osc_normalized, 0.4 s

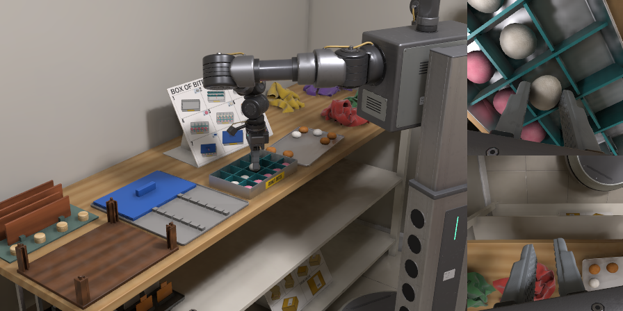R 381 -280 317, 1 0 -100, -62 78 0, 20. L 359 415 56, 0 0 -100, 94 -33 0, 32. Camera -1438 1388 991, 82 -41 -41, -45 -89 -1

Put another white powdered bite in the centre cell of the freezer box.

[0.000, 0.000, 0.000, 0.000, 0.000, 0.000, 0.64, 0.001, 0.000, -0.057, 0.000, 0.000, 0.000, 0.44]
